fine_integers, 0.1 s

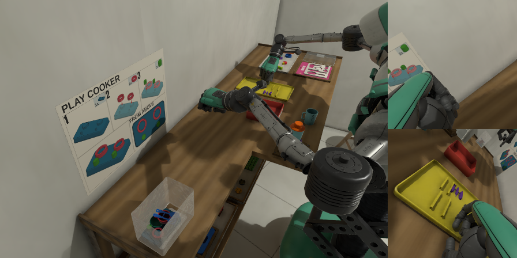R 570 -344 0, 7 2 -100, -9 100 1, 9, tips 18 30 107, 18 64 108, 6 44 74, -10 40 66, -22 39 60. L 579 238 141, 39 -22 -89, -90 10 -42, 0, tips 22 -44 81, 17 -47 124, 6 -43 74, -10 -40 66, -22 -39 60. Base. Camera 171 929 650, 46 -66 -60, -83 -57 0
57013,-34391,44,-1396,30637,270,936,1760,2965,10668,1751,6448,10787,629,4355,7434,-1008,4030,6606,-2163,3897,5961,57865,23801,14143,-18953,22079,-6427,0,2158,-4390,8054,1734,-4690,12423,586,-4339,7449,-990,-4032,6595,-2187,-3911,5990,0,0,0

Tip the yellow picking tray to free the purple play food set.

57024,-34426,-46,-1396,30640,257,457,1760,3230,10661,1857,5940,10783,624,4363,7478,-1016,4012,6618,-2145,3899,5993,57885,23783,14110,-18953,22079,-6422,43,2198,-4473,8104,1701,-4779,12483,584,-4310,7460,-977,-4028,6652,-2182,-3919,5991,-4,11,2
